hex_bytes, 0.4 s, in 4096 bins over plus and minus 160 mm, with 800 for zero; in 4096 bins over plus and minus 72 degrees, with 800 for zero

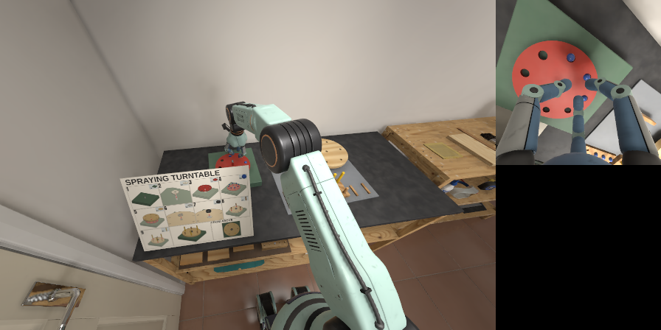R -56 586 613, -6 99 15, 97 2 25, 25, tips 0 -20 146, 18 10 147, -18 10 147. Base. Camera 692, 0 74 67, 100 0 0

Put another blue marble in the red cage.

48FB2D76B7FB7BC77AD2B800800800800800800800800800800800800
